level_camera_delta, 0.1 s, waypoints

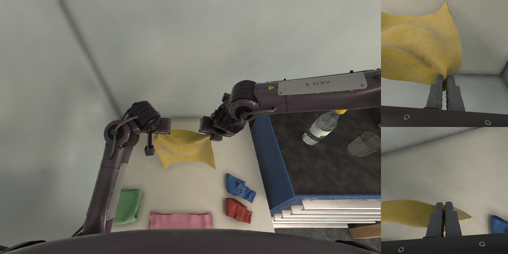R 71 562 377, -17 90 41, 98 20 -5, 3. L -122 564 382, 1 92 40, -100 -2 6, 5. Base. Head 0 54. Camera 1642, 0 82 58, 100 0 0

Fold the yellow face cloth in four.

R499471525504494498497 L499471520505495498501 B500500500 E502499
